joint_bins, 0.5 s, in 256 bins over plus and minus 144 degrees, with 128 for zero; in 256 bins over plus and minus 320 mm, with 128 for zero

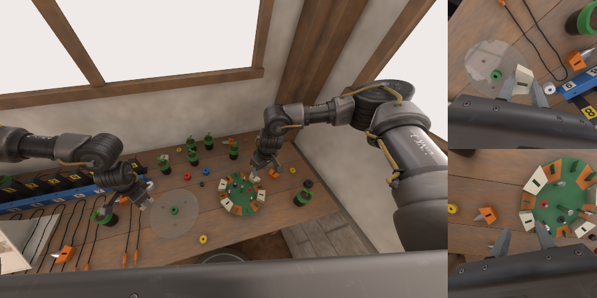R joints 91 25 -111 106 -70 -5 -43, 479 -182 942, 0 0 -100, -54 84 0, 50. L joints 92 46 -118 133 -69 -17 -47, 361 299 941, 0 0 -100, 64 77 0, 31. Torso joints 834. Base. Head -3 50. Camera 127 -2 1525, 64 -3 -77, -5 -100 0

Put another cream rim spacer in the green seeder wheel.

128 128 128 128 128 128 128 116 128 129 128 128 128 128 128 0 128 136 127 121 128 128
